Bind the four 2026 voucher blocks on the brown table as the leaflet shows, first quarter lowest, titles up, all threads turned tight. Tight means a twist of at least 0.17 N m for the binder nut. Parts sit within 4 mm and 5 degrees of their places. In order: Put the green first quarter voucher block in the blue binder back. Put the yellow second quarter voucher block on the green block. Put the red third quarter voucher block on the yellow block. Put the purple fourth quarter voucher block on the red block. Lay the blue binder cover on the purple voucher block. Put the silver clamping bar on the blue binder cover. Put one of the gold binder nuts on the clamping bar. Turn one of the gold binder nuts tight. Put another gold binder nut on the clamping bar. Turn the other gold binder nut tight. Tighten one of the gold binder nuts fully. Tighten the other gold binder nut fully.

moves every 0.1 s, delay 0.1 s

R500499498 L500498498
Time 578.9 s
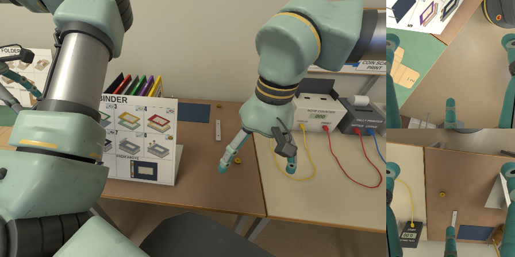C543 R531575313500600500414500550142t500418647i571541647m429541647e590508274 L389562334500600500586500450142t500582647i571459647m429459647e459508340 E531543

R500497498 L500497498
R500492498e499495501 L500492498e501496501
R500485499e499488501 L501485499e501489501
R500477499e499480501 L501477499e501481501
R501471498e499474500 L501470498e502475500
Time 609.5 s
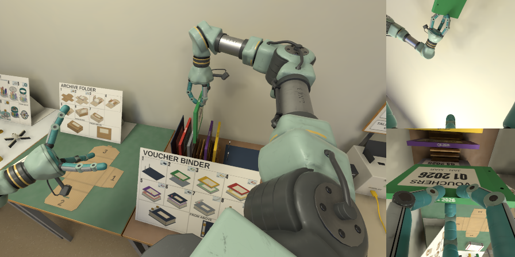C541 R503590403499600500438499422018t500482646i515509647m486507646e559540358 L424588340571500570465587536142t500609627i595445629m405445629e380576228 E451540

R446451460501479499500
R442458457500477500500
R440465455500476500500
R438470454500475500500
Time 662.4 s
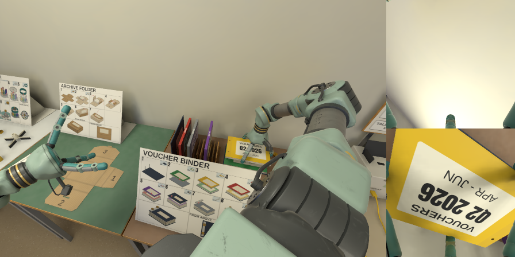C541 R573663398500600503403499524142t500413643i580546640m420546640e587558344 L424589341571500570465587535142t500609627i595445629m404445629e381580228 E451540

R500519499t502506502
R500519498t502506503
R500517498t502506503
R500513498t502506503
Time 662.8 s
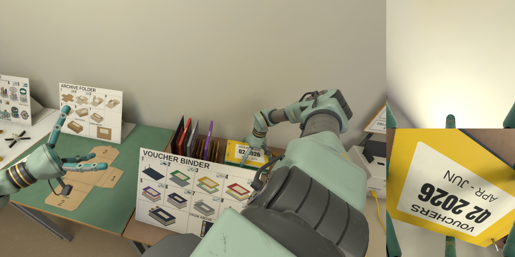C541 R573670398500600503403499524142t500413642i580546640m420546640e585564344 L424589341571500570465587535142t500609627i595445629m404445629e381580228 E451540

R500508498t502506502
R500503498t502506502
Rt502506502i469492509
Rt502506502
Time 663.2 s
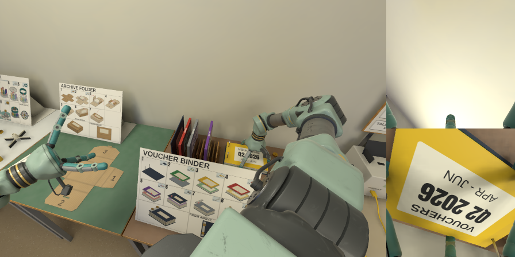C541 R573674398500600503403499524142t500413642i580546640m420546640e584568345 L424589340571500570465587535142t500609627i595445629m404445629e381580228 E451540

Rt502506502
Rt502506502
R500498499t501504502i477494508m521495508
Rt500501501i493498504m507499504
Rt500499500i501500500m499500500
Rt500498498i502501498m499501498
Rt500497497i502502497m498502497
Rt500496496i503502497m497502496
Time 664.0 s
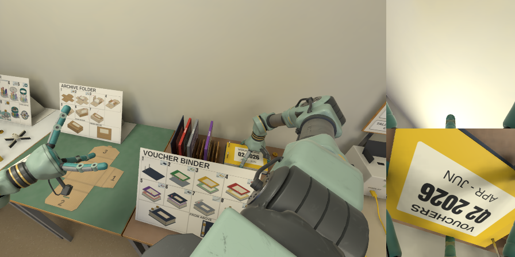C540 R573675399500600503403499524142t500411642i582546639m418546639e584568345 L424589341571500570465587535142t500609627i595445629m404445629e381580229 E451540

R500498498t500491494i506505495m494504495
Rt500491495m496503497
Ri502502498
hold
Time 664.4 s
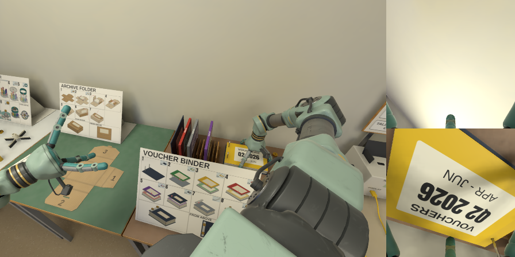C541 R573675399500600503403499524142t500403636i587550634m413550635e584568345 L424589341571500570465587535142t500609627i595445629m404445629e381580229 E451540

R500497498t500498499
R500488498
R500477498
R500463498
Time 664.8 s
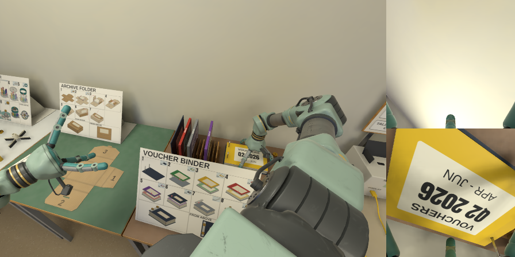C541 R573673398500600503403499524142t500399634i586550635m413550634e584567345 L424589341571500570465587535142t500609627i595445629m404445629e381580229 E451540

R500453498499500500500
R499447498498500500500
R499445498
R498451499498500500500
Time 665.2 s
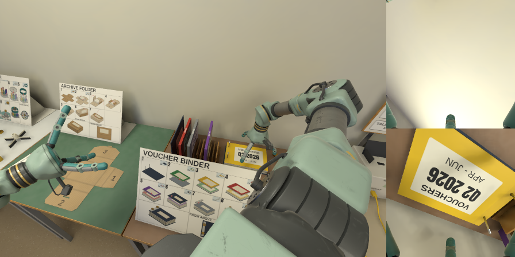C540 R573659398500600502403499524142t500399634i586550635m413550634e587556344 L424589341571500570465587535142t500609627i595445629m404445629e381580229 E451540

R499460499498500500500
R499474499
R500486498
hold
